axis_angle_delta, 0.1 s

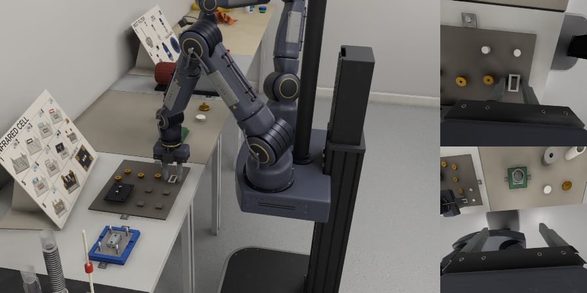R 329 -175 314, 0 0 -100, 0 -100 0, 110. L 383 112 20, 0 0 -100, -100 0 0, 35. Base. Camera -25 1389 900, 17 -85 -50, -98 -20 1

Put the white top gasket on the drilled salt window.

right position: 0.0 0.0 0.0; rotation: -0.30 -0.95 -0.05 0.1
left position: 0.0 0.0 0.0; rotation: -0.36 -0.93 0.00 0.4; gripper: 1.9
base: 0.0 0.0 0.0
